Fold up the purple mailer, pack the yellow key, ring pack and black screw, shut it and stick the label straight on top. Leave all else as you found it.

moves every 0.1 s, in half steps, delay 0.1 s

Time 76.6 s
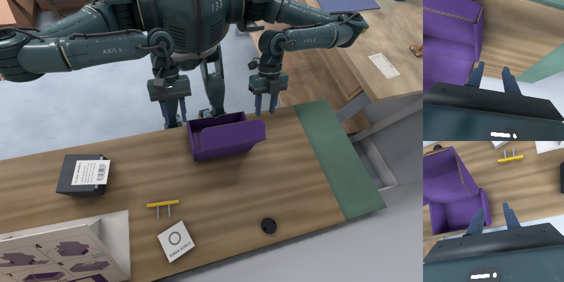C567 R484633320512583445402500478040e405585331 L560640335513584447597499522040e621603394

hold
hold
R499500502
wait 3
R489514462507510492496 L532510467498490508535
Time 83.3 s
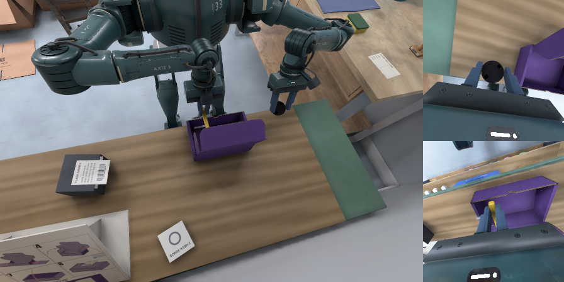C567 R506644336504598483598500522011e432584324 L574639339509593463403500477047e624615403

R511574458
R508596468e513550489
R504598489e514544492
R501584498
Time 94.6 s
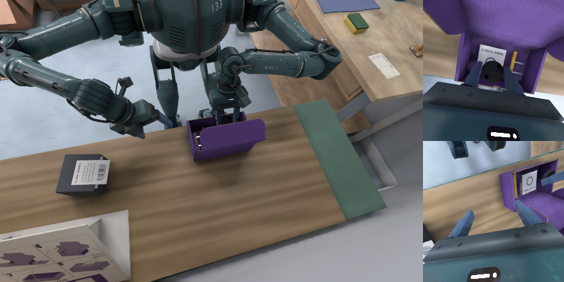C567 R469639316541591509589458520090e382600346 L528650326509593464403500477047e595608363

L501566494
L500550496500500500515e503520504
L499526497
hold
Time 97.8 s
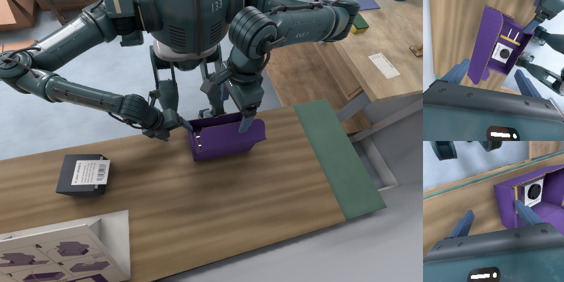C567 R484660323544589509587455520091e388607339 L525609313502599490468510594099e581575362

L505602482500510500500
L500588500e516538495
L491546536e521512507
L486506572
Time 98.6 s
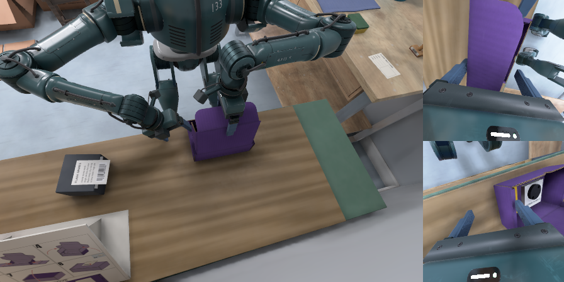C567 R484660323544589509587455520091e388607339 L523631323502600491478509597100e589585362

L490528556514500503500e506510501
L492532544e506512501
L495524525
L498508508
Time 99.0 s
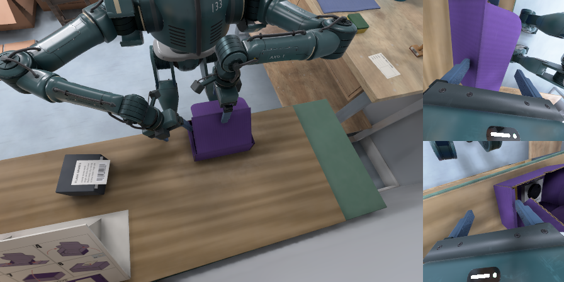C567 R484660323544589509587455520091e388607339 L520636338500600499478501598100e590587362

hold
hold
L499504502511500501490
L499508502519498503475
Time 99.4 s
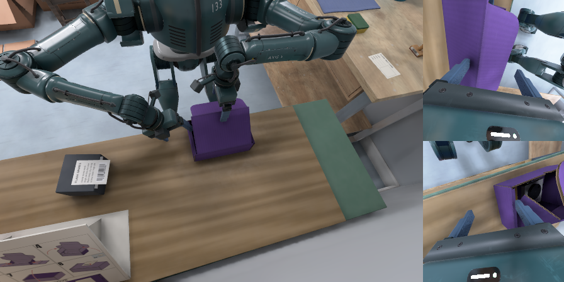C567 R484660323544589509587455520091e388607339 L520637339500600500478500598100e591588362

L500508496516498504500
L501506489510500503471
L504504484500500500500
L504504480492500498484
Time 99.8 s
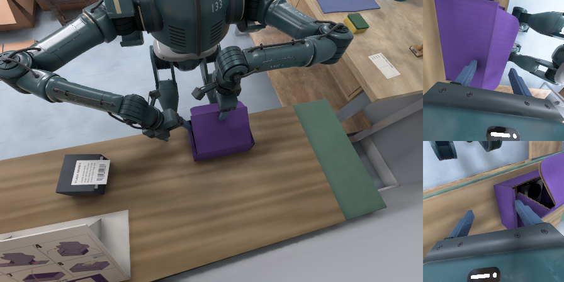C567 R484660323544589509587455520091e388607339 L520639338498600509477490597066e590590361

L504508480478500495500
L505512482465500492490
L504512484456500489500
L504510484448502487487
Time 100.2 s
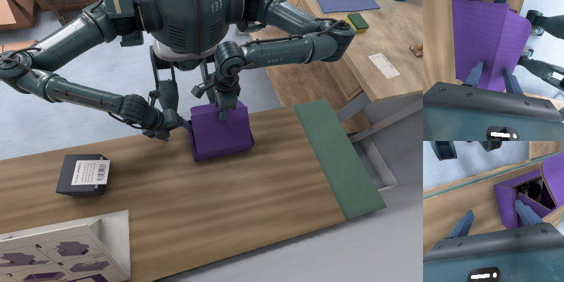C567 R484660323544589509587455520091e388607339 L521640335502599490477511597045e591589362

L505510482441502486500
L504512484441500486500e486476497
L504512489455500491497e482482495
L501510494471500495500
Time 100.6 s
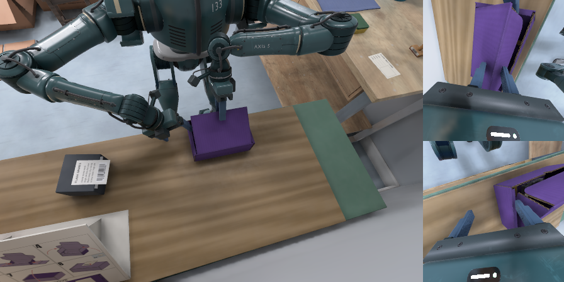C567 R484660323544589509587455520091e388607339 L521642332512585449481552583031e589584362

L501516498480500496500
L502522501482500495504
L500524504489500496500
R497514501 L499524506498500499519
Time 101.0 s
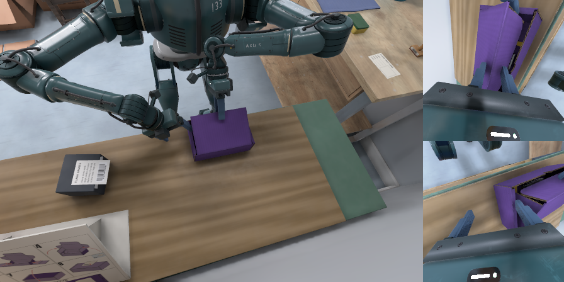C567 R484660323544589509587455520091e388607339 L521645333514576437482565574033e585584360

R494500499 L497522514519500503500
R488482498 L496522520539498508519
R468460492 L496522523545498509500
R449448488 L496520523543500510509
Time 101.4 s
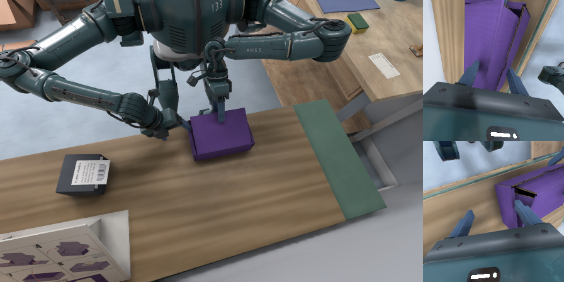C567 R482657322542590509588457520090e388606339 L520650336512586450480551584064e586586360

R462468491 L495522522538500509500
L496524516533500507500
L497526510525500505500
R496500495496500503460 L499522506516500504500
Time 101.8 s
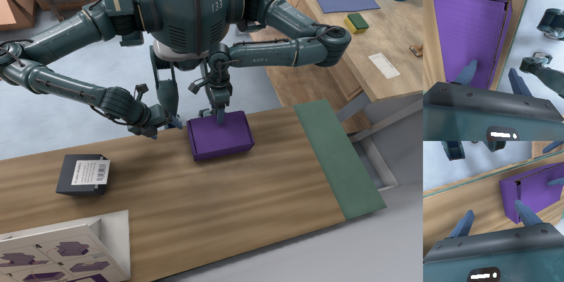C567 R476651321541591509588458520090e384604343 L519654340506596474478526594070e590591360

R468496467482500520460 L501520503510500503500
R439492432464498540460 L500518500
R429488418458498548460
R426486414457500549500e516474488
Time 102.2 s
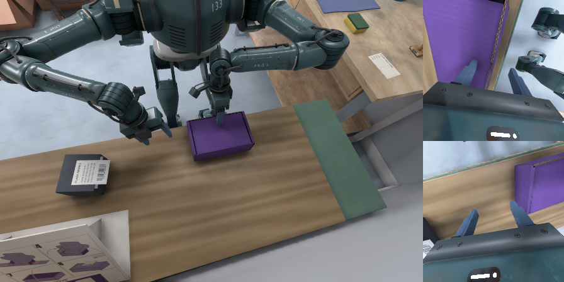C567 R469650314527596496593475525071e385601343 L519657341505598479478522595070e590594360

R427484412457500549500e515470490 L500510500
R425482411458498552500e518476487 L500506500
R425478411458498552500 L500500500
R426476414458500552500 L500496500
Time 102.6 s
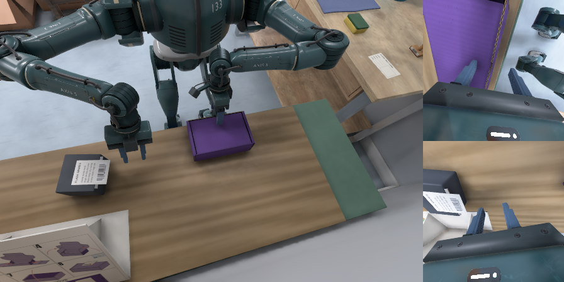C567 R453647295491594466594519527040e388596340 L519657341505598479478522595070e590594360

R427476417459500555500 L500490500
R427476417460500556500 L501480498
R425478420461502554500 L501464498e497474505
R428480431463502551500 L502448496
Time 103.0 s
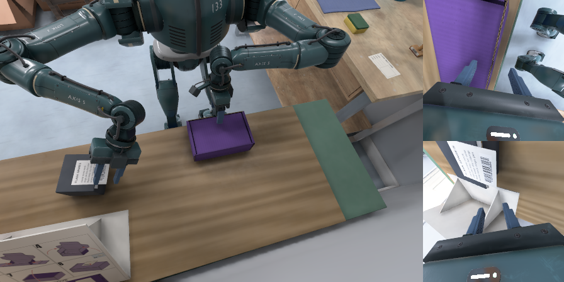C567 R437641276458569440578560515040e391595337 L519654341505598480478520595070e591593361

R455488457476500532500 L515424485500500504500
L530410471500500512460
L554436447502502530460
L572470428504506548460
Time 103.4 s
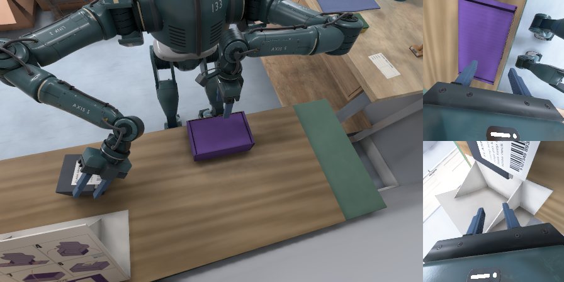C567 R427638267444546431562579502040e393596336 L524636336497598480477519595064e595586366

L584488418504506555460
L585486416503504557460
L585480416503504557460e539550546
L579478422503504552467e516538520
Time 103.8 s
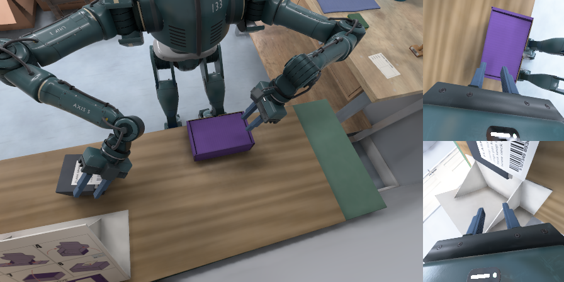C567 R427638267444546431562579502040e393596336 L543632319457589484475505597028e613600381

L549486452501502532500e505524507
hold
hold
L497500501
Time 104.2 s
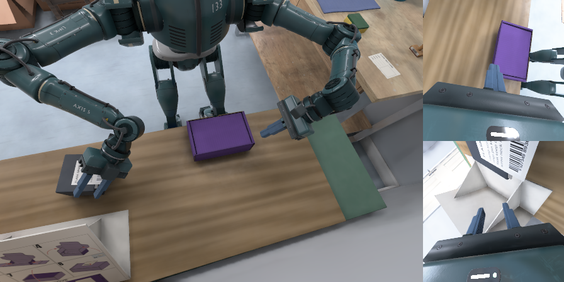C567 R427639267444546431562579502040e393596336 L552630310440579486476500597000e615605384

B499500500
B496505500
B489513500
B482521499
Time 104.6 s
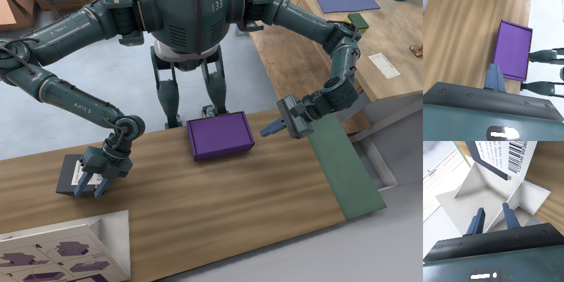C567 R428639268444546431562579502040e393596337 L552630312440579486476500597000e616605385

B478525499
B477527499
B479525500
B483520500
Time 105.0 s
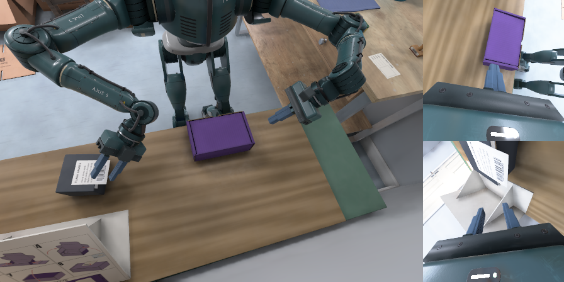C567 R436639280444546431562579502040e401596348 L561630324440579486477500597000e624605395

B490512500
hold
hold
hold
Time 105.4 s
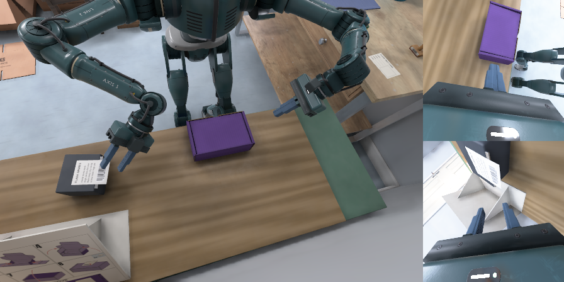C567 R440638285444545431562579502040e405596355 L564630329440579485476500597000e628605402

hold
hold
hold
R500530500 L459510491
R502554501 L417518480
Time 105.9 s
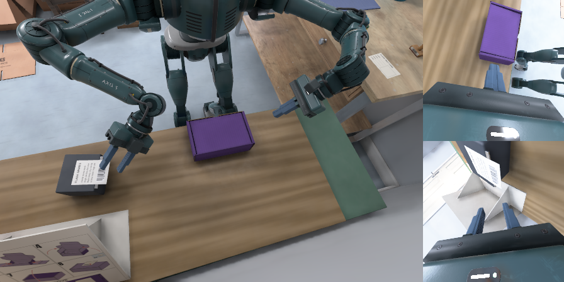C567 R440639285444546431562579502040e405596354 L564630328440579486477500597000e628605401

R500544500 L400524475
R500514500 L403522477e454500446
L406520481e453498452
L411520479e451500453
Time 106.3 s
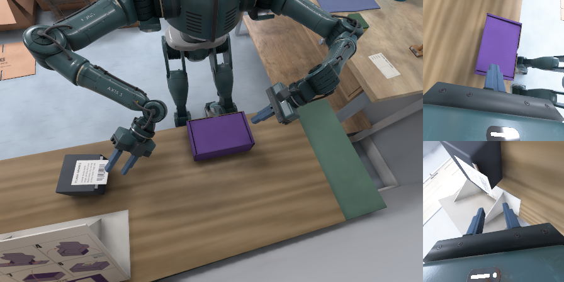C567 R440646285444545431562579502040e406599353 L544634323440579486477500597000e620606391

L445514488
L481502497
hold
hold
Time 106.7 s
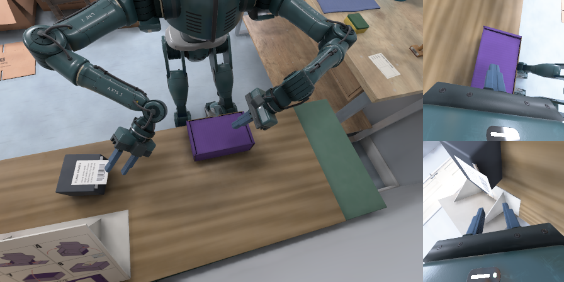C567 R440646285444546431562579502040e406599353 L532637320440579486476500597000e613606384

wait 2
L503500499
hold
R501498498 L501500498
hold
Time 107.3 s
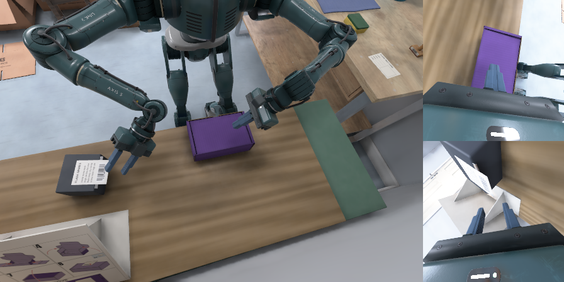C567 R440646285444546431562579502040e406599353 L532637320440579486476500597000e613606384

R500500500 L500500500
hold
R490510506
R476526514502502501500
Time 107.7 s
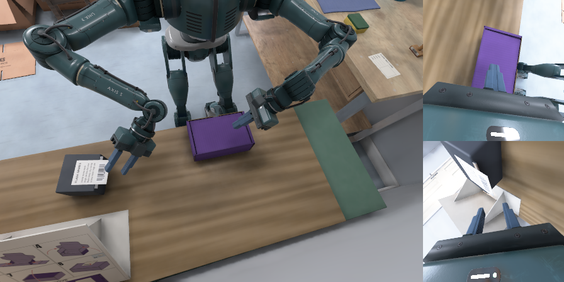C567 R440646285444545431562579502040e406599353 L532637320440579486476500597000e613606384

R462530516502502501494
R454522509
R461510501498500499463e474500522
R480502498
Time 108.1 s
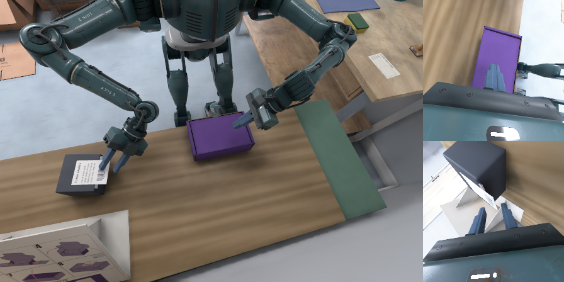C567 R431651288443546432561579502030e401602357 L532637320440579486476500597000e613606384

R494494499
R494492499
R489496499
R489498499
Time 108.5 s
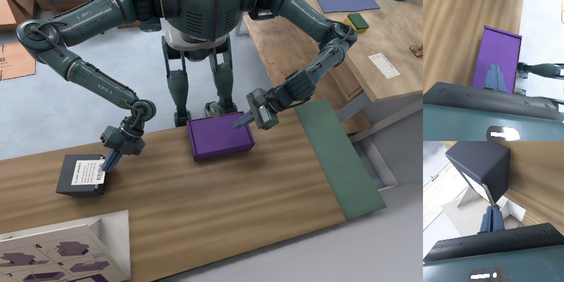C567 R431649287444545431562579501002e399601359 L533637320440579486476500597000e613606384

R489502499
R489500499
R482488499
R473468499
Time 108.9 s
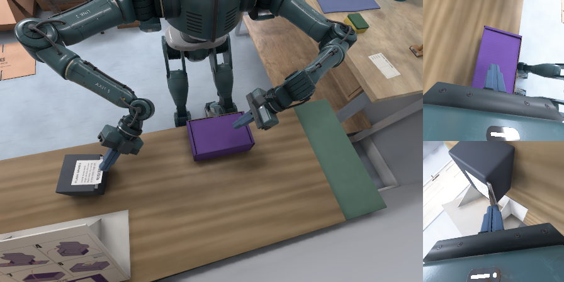C567 R430648287444545431562579502000e398600360 L532637320440579486476500597000e613606384

R465444497
R462424500
R478416502508490498500
R514420508523472496500e476472535
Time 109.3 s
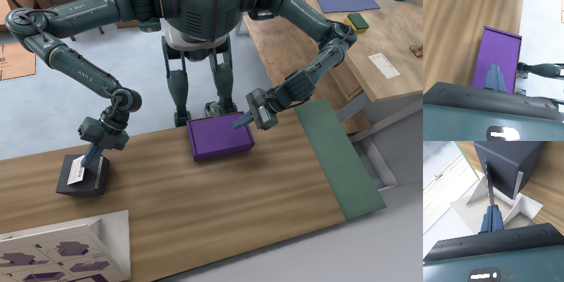C567 R422635287444547431562579503000e393598366 L532637320440579486476500597000e613606384

R555440516531458494500
R585464528529454493500
R600488534524452493500
R605498537523448492500
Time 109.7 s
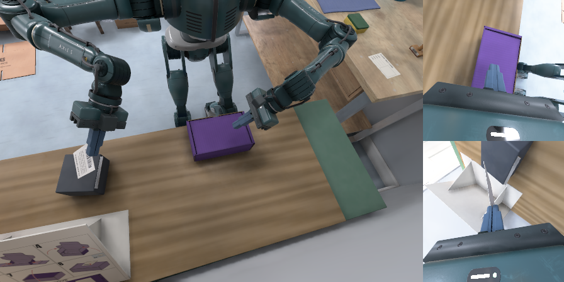C567 R436624292469563429559571538000e390593371 L532637320440579486476500597000e613606384

R605502537518448492500e504488497
R607504538514446492500e505490496
R607504538509444491500e506496494
R606504540506444489500e506498494
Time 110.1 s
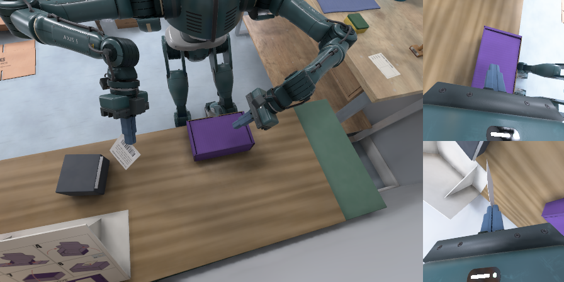C567 R459624300501573432541562567000e391591370 L532637320440579486476500597000e613606384

R606504540501444489500e504500493
R606504540498444487500e508502489
R606506540493446487500e511508483
R605508541488448484500e511508483
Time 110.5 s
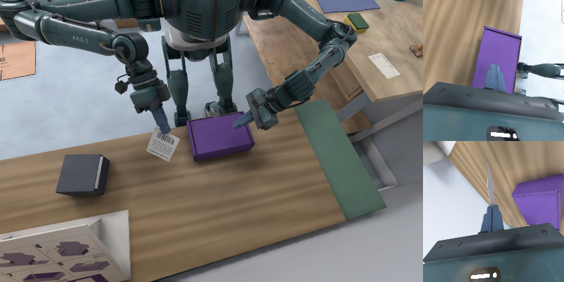C567 R482625309535572440514560579000e392591368 L532637320440579486476500597000e613606384

R605512541484448484500
R603514540480448482500
R602520539477452480500
R599524540473454478500
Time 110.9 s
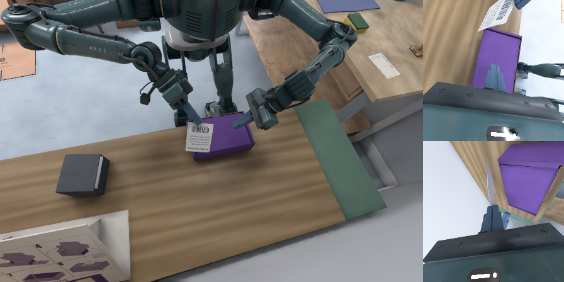C567 R505627318564558450492570571000e396593363 L532637320440579486476500597000e613606384

R576520532477464483500
R534512516
R507504504497496496500
hold
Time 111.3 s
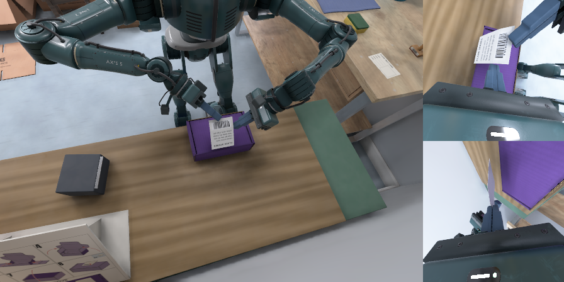C567 R518630323578546458485579560000e401599358 L532637320440579486476500597000e613606384

hold
R498522508
R496544516 L497502501
R494552524 L486518501
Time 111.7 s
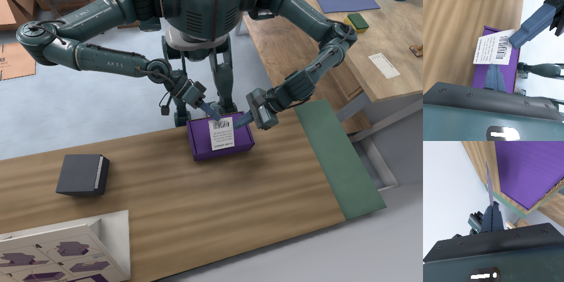C567 R517633324579546459486579560000e400601358 L532637320440579486476500597000e613606384

R493550530e491524504 L473534499
R494548528e494524506 L467542498e489510492
R495544522502500501500e494530506 L466540500e481518485
R495544518 L463534496e478524486
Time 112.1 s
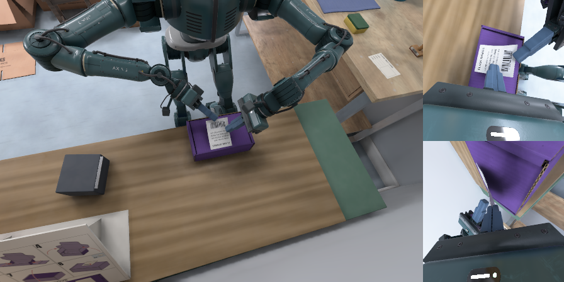C567 R516644330579545458486579560000e399607359 L527644320440579486476500597000e611608382

R498540512 L460532494e476514485
R498526508 L467528493
L476520494
L488518498
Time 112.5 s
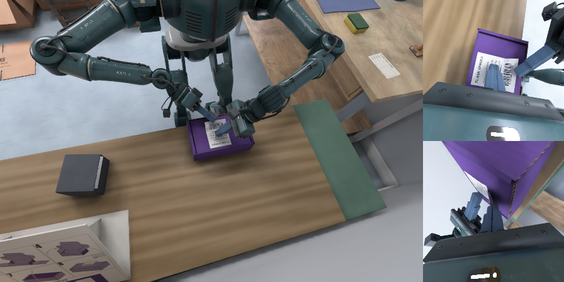C567 R515650332579545458486579559000e398613360 L519651319440579486476500597000e605611379

R499504502502500501514 L496520500
hold
R499500502
R499498506 L500512500
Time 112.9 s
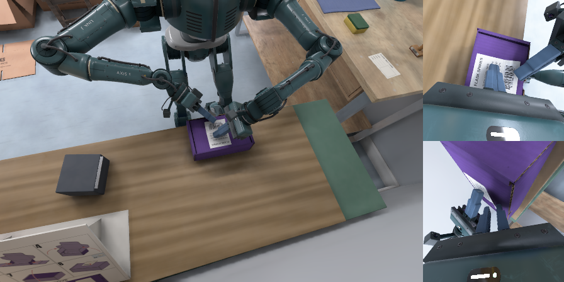C567 R515651332579546458486579560014e398613360 L518653318440579485476500597000e604613378

R498496508
R496494516502500501500
R487490520504500500500 L499512502500500500518
R454480505508500502500 L499512502498500499500
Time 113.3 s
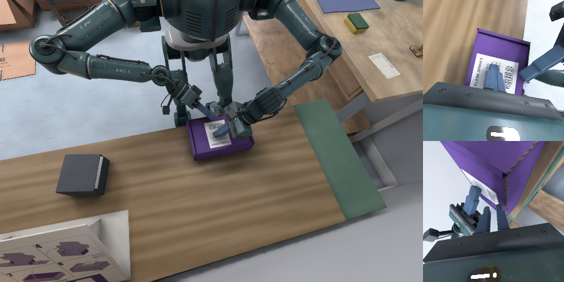C567 R515650335578546459485579560014e398613361 L518653318440579485476500597000e604613378

R424472484512500502540 L498514504496500498532
R418470476512500502540
R426474473511500501540 L501514498499500497500
R435478474512500502540 L501514498501500498519
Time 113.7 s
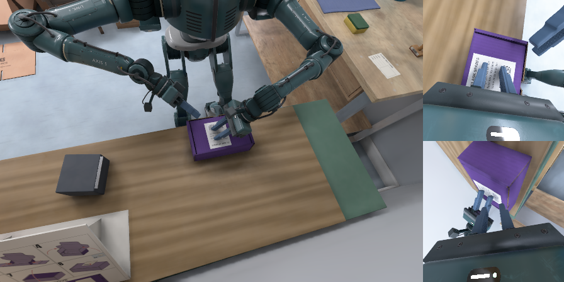C567 R501645334578551462484573566026e387605373 L517653320440578484477502597027e605613379

R438480475519500503535
R442482477524500506500 L502514496
R443482476526498507500 L501512498501500498515
R429478471532500508500 L502512501
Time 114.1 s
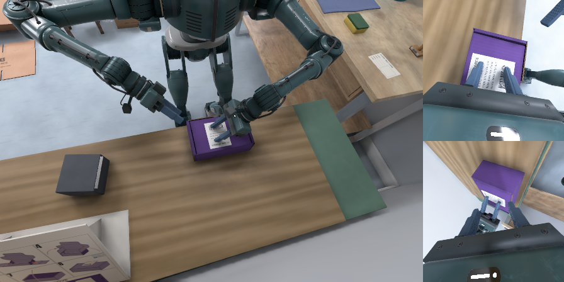C567 R485640328576559471482562577066e381603383 L517653320440578483477503597048e606613379

R425476470535500507500 L502512501501500498521
R455484482520500504500 L501512503
R488496493508500502500 L501512503503498499513
hold
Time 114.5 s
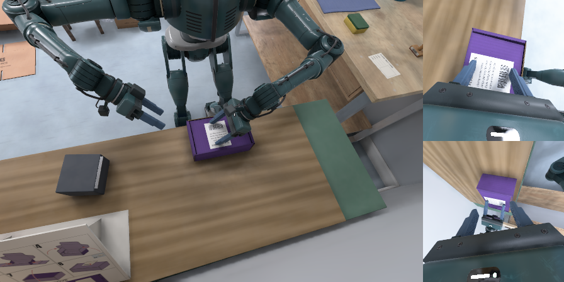C567 R474636324573566482479546586070e380603386 L517653321440578483477504597073e606613379

L502512501501500498500
L501512503497500496500
L500510504495500497500
L500510504493500496500
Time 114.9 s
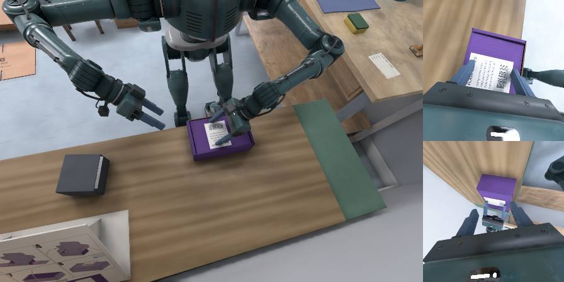C567 R474636324573566483479545587070e380603385 L517653321440578481476506597079e607613380

L500508504491500495500
L500504504
L500498504
L500492504
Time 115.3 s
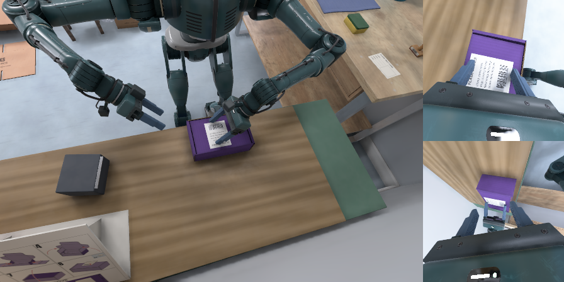C567 R474636324573566483479545587070e380603385 L517652322441578477476510597080e608612380

L504476502
L519442508e514464508
L539420517
L567428527
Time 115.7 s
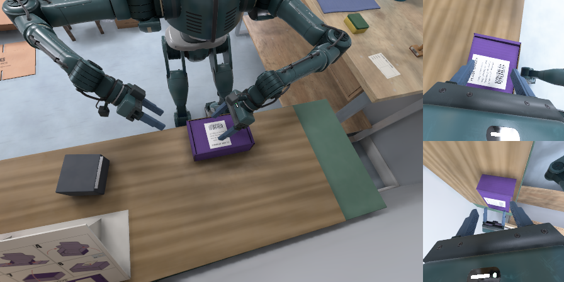C567 R474636324573566483479545587070e380603385 L520643323442578477476510597080e609608381

L587448536
L594458540
L586466538
L552480522e533492541
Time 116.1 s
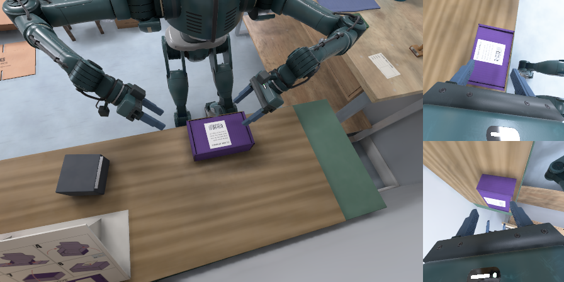C567 R474636324573566483479545587070e380603385 L538631331442578477476511596080e621604393

L517496507
L500502500
hold
hold
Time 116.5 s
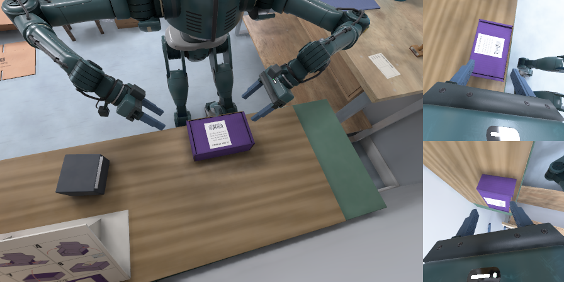C567 R474636323573566483479545587070e380602385 L542630333442578477477511597080e626603398

hold
hold
hold
hold
